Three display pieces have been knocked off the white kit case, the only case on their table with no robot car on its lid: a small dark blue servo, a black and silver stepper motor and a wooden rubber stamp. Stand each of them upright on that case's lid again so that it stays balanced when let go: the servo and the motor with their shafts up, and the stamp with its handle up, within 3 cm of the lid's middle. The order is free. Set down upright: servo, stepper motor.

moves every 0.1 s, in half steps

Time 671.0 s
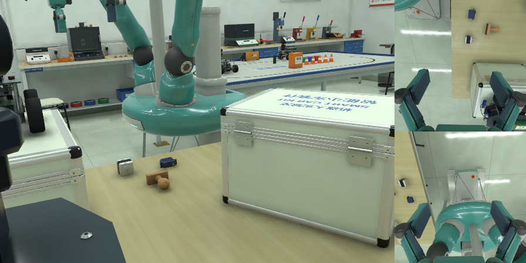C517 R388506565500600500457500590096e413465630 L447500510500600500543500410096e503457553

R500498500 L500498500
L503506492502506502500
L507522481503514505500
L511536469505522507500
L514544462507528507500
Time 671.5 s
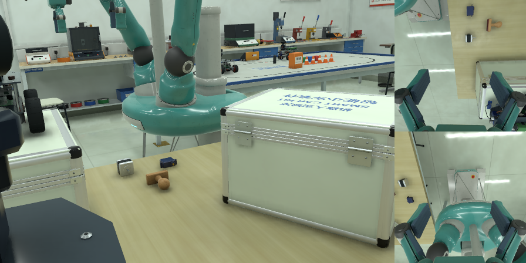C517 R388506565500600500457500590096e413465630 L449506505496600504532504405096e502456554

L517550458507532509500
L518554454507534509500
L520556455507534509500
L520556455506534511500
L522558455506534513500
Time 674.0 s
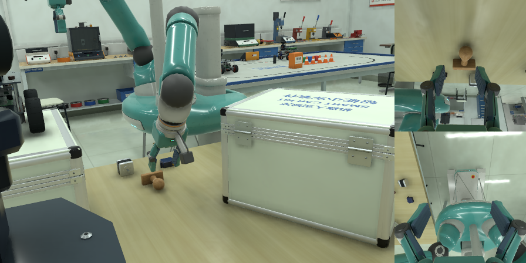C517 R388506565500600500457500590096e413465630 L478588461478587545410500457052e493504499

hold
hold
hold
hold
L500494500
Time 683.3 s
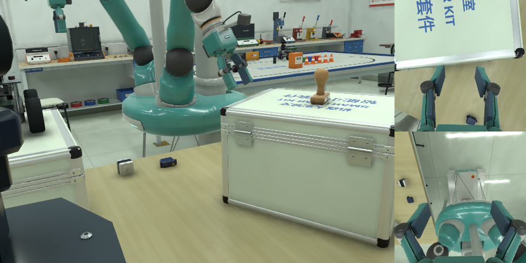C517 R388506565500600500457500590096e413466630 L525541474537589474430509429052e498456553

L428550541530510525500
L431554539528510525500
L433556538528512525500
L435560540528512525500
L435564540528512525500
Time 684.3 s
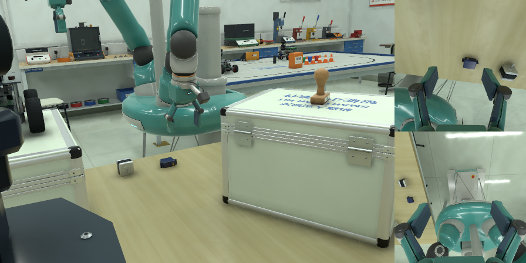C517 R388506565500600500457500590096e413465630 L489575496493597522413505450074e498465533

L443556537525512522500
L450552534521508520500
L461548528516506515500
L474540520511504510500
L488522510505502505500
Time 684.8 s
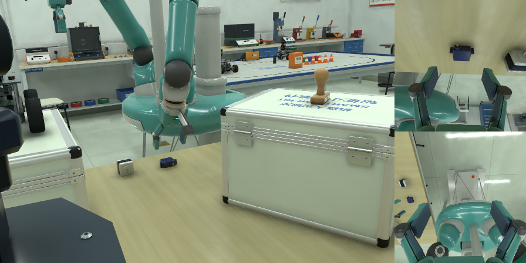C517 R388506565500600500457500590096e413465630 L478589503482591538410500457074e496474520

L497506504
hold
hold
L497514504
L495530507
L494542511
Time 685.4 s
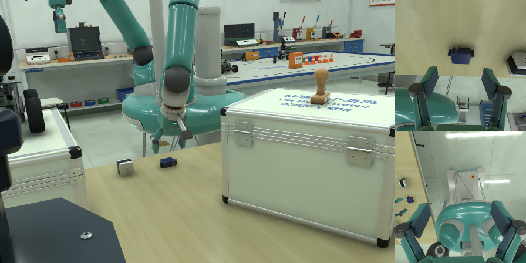C517 R388506565500600500457500590096e413465630 L477592504482591538410500457074e496477517

L494546511
L494540511
L496530510
L499520506
L500512502
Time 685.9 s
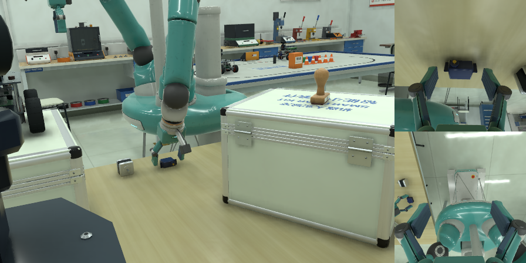C517 R388506565500600500457500590096e413465630 L476603506482591538410500457074e495483511

hold
hold
L500498500500500500464
hold
hold
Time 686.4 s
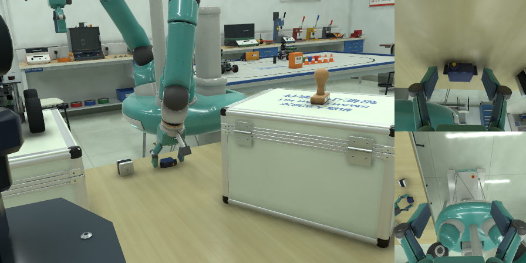C517 R388506565500600500457500590096e413465630 L476603507482591538410500457072e495484511

hold
hold
hold
hold
hold
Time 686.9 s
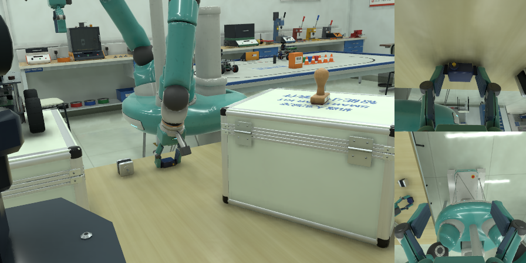C517 R388506565500600500457500590096e413465630 L476603507482591538410500457053e495484511

hold
hold
L502478500
L502458498498500498500
L510442491495498495500
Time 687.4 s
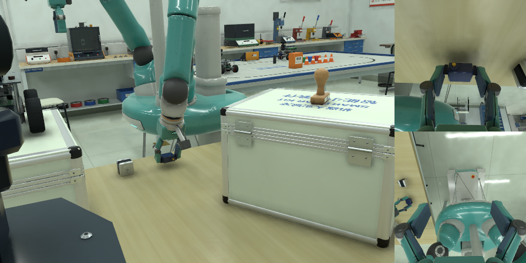C517 R388506565500600500457500590096e413465630 L476598506483591537410501457053e495481514

L519432483491496490500
L531428471485492483500
L541428462477490478500
L544430457473490477500
L544434455473488477500
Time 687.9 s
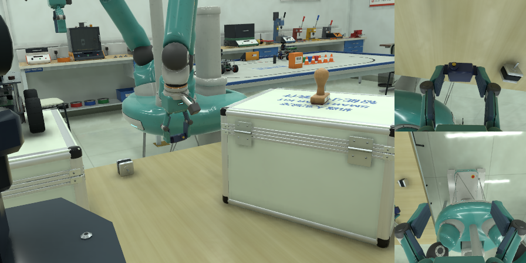C517 R388506565500600500457500590096e413466630 L486579497497598518415506449053e497467529

L546434455472488475500
L546434455472488475500
L544432455474488475500
L544430453474488473500
L546428455474488471500
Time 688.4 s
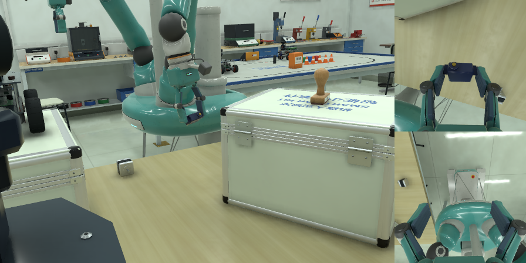C517 R388506565500600500457500590096e413466630 L498561484520598493423511437053e497460542

L546428457474488471500
L543430459474488473500
L543432459472488475500
L543434459472490475500
L545438459472490475500
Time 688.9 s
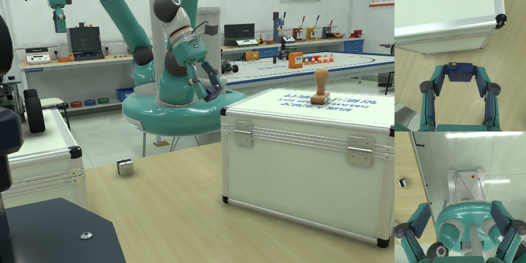C517 R388506565500600500457500590096e413465630 L510543472544586473433511426053e498457549

L548444457472488475500
L550452456474488473500
L555464452474486473500
L559474449474486473500
L561484447476486474500
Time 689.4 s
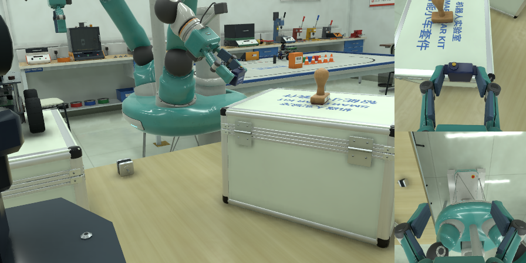C517 R388506565500600500457500590096e413465630 L525533459566564461446506416053e497459545

L561494447478486472500
L557506449478486474500
L548518455479490478500
L535532469486494486500
L523540482491496490500
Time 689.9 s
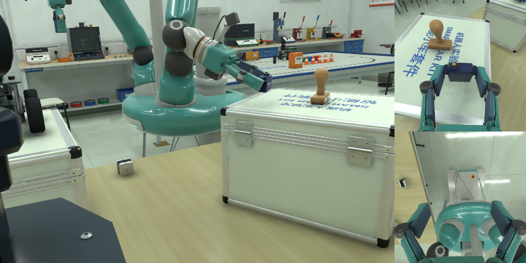C517 R388506565500600500457500590096e413465630 L537537448580544459455500411053e497467529

L511536492
L502524498
L500512502500500500500
hold
hold
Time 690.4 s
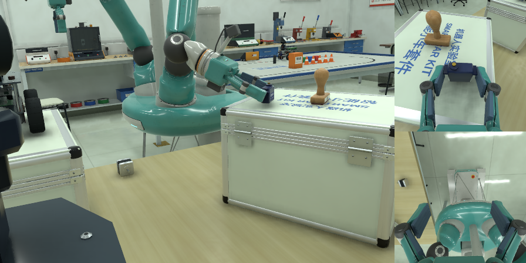C517 R388506565500600500457500590096e413465630 L538542447581542459455500411053e497470525

L502498502
L502498502
L502504500
L500508500
L500506500
L500502500500500500521
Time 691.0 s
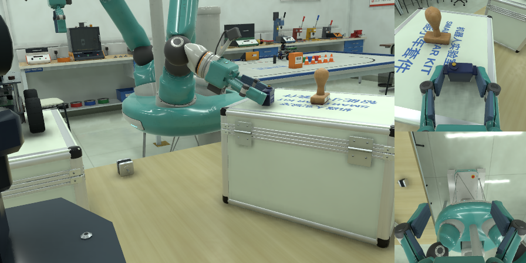C517 R388506565500600500457500590096e413465630 L538544447581542459455500411053e497471524

hold
hold
hold
hold
hold
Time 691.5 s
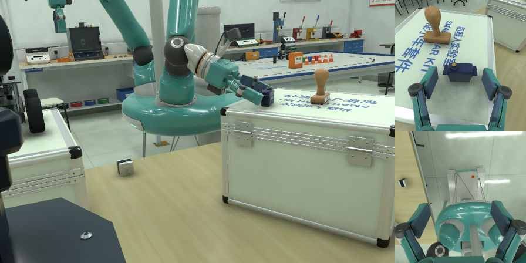C517 R388506565500600500457500590096e413465630 L538544447581542459455500411074e497471524

hold
hold
L487486508
L471472515
L456466523505502505500
L444468529510506512500
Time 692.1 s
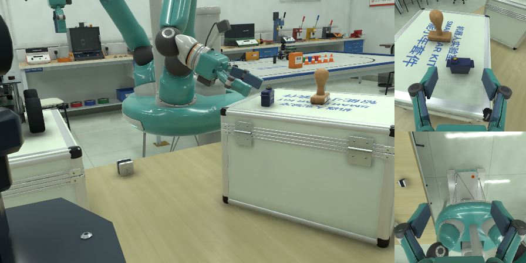C517 R388506565500600500457500590096e413465630 L530539451580545459454501411074e495468528

L433482536517508519500
L427494537521512522500
L427506535522514524500
L432512533524514524500
L434518532524514526500
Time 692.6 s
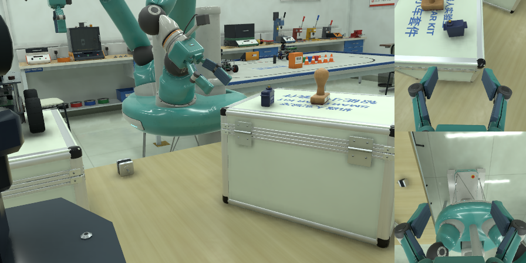C517 R388506565500600500457500590096e413466630 L511539460563568462443508418074e495461539

L434524532524514526500
L434530530524514524500
L435536528526512525500
L437542526526512525500
L439546526526512525490
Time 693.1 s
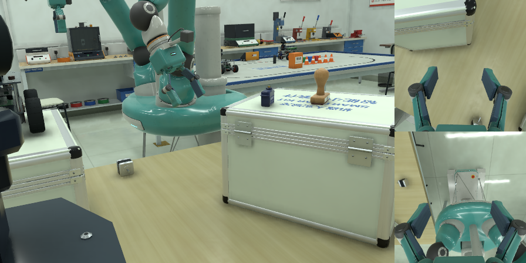C517 R388506565500600500457500590096e413465630 L494549468542587474432511428074e494460540

L439550528527510523500
L437550528527510523500
L436550530526512525500
L438548532526512527500
L438548532524512526500
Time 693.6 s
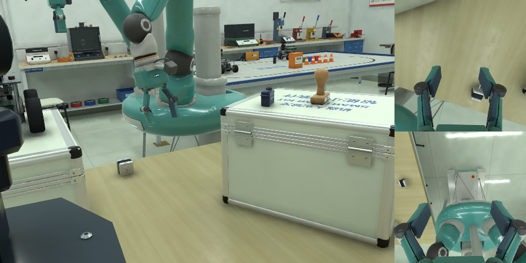C517 R388506565500600500457500590096e413465630 L476563476519598494422511439064e491464533

L436548532524512524500
L436546534524512524500
L436544534524512524500
L436544534524512524500
L436544534524512524500
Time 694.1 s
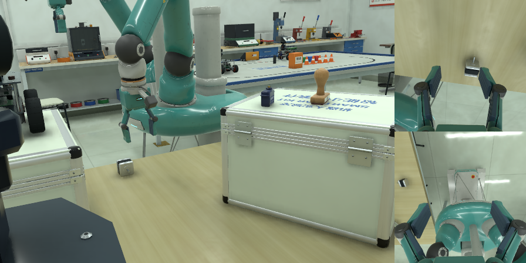C517 R388506565500600500457500590096e413465630 L458576485498599515413506451064e487470524

L440542531523510522500
L449540528521510520500
L461538526515508517500
L473536518510504512500
L486522510
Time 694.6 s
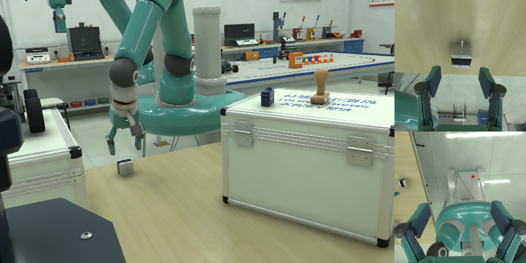C517 R388506565500600500457500590096e413465630 L447587492486594531410500457064e482478515

L497506504502500502500
hold
hold
L500514502
L497532506
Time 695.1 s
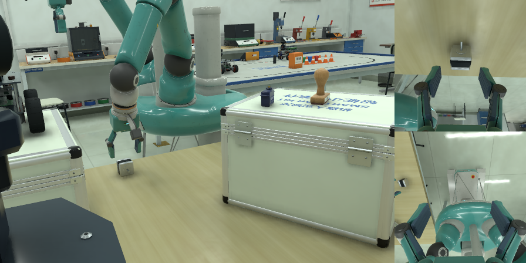C517 R388506565500600500457500590096e413465630 L447590492485594531410500457064e481480514

L496544510
L496546510
L497540508
L497532506
L499520506
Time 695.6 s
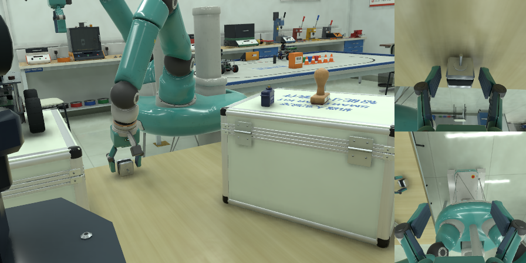C517 R388506565500600500457500590096e413465630 L445601494485594531410500457064e479486509

L499512504
hold
hold
L500498500498500500462
hold
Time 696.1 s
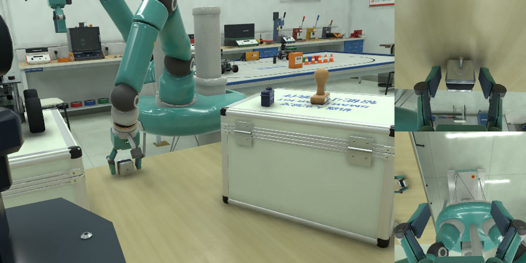C517 R388506565500600500457500590096e413465630 L445602495485594530410500457063e478487508

L502496500500500500500
L502496500
hold
hold
hold
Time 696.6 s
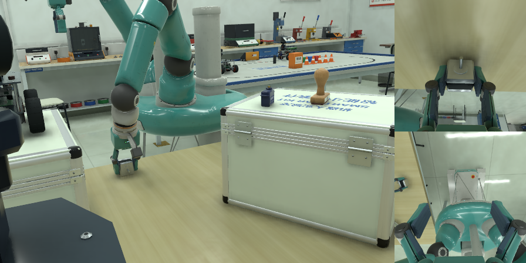C517 R388506565500600500457500590096e413465630 L445602495485594531410500457042e478487508

hold
hold
hold
L502480500
L504460499
L515442496497498495500
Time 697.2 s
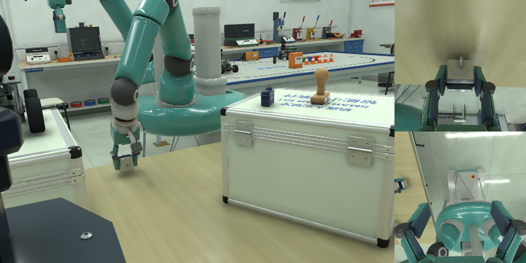C517 R388506565500600500457500590096e413466630 L446597494486594530410500457042e479485510

L531434495491494490500
L554432493486492484500
L574432492481490479500
L585436490478486476500
L587440490476486476500
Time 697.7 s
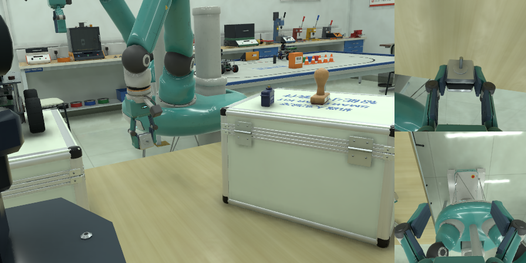C517 R388506565500600500457500590096e413466630 L464580492500599513415507447042e487470524

L585442490476486474500
L583442489476486474500
L581440489476486474500
L581438489476486474500
L579436491476486472500
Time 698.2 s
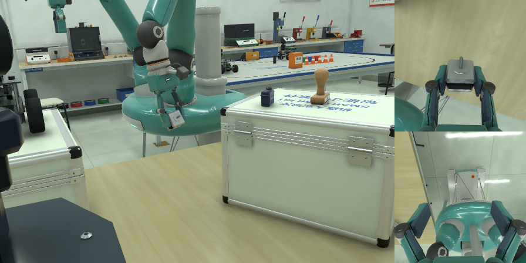C517 R388506565500600500457500590096e413466630 L486565489523597492425513435042e495460540

L577434490478486472500
L577434490478486472500
L577434490476486472500
L576436492476486472500
L578438497476488472500
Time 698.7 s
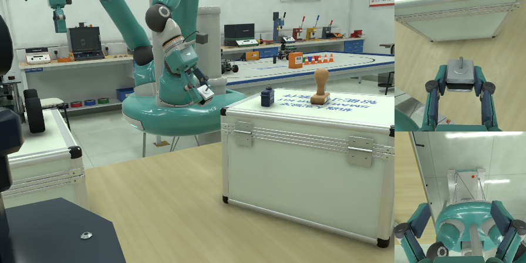C517 R388506565500600500457500590096e413466630 L506548487548585477438515423042e499456553

L578442497476488472500
L578444495474488473500
L579450491476486474500
L581458489478484472500
L583466485478482472500
